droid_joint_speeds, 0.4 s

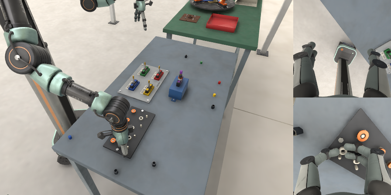R joints 6 39 57 41 -71 -124, 393 -561 827, 0 0 -100, -23 97 0, 10, tips 0 -14 129, 12 12 130, -12 14 130. L joints 19 4 93 4 -111 109, 509 258 994, 0 0 -100, 31 -95 0, 126, tips 0 75 145, 12 -74 147, -12 -74 147. Torso joints 885. Base. Camera 461 -966 1512, 5 71 -70, 100 -7 0

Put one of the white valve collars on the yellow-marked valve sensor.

[-0.08, 0.06, 0.20, 0.04, -0.10, 0.09, 0.95, 0.000, 0.000, 0.000, 0.000, 0.000, 0.000, 0.000, -0.003, -0.002, 0.00, 0.00, 0.00, 0.00, 0.00, 0.00, 0.00, 0.000, 0.000, 0.000, 0.000, 0.000, 0.000, 0.000, 0.000, 0.000, 0.000, 0.000, 0.000, 0.000]
